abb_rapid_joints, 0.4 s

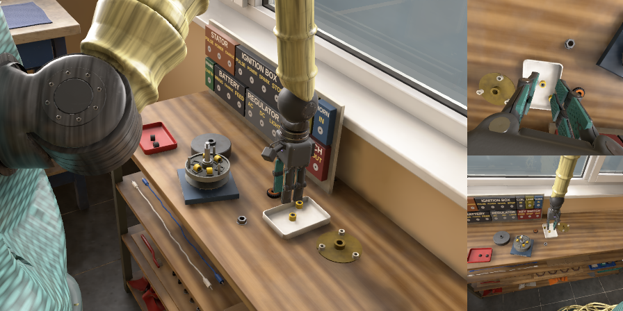R joints 129 27 -24 117 25 -9 9, 510 -550 100, 0 1 -100, 94 35 0, 34. Torso joints 770. Base. Camera -564 -397 898, 84 -2 -55, -1 -100 2
MoveAbsJ [129.4,27.2,-24.4,116.6,24.8,-9.1,9.0], vmax, fine, tool0;
g_MoveTo 33.8;
Set_torso [770.3];
Set_base [0.0,0.0,0.0];

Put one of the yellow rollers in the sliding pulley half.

MoveAbsJ [124.8,30.1,-21.7,114.7,26.0,-5.6,10.0], vmax, fine, tool0;
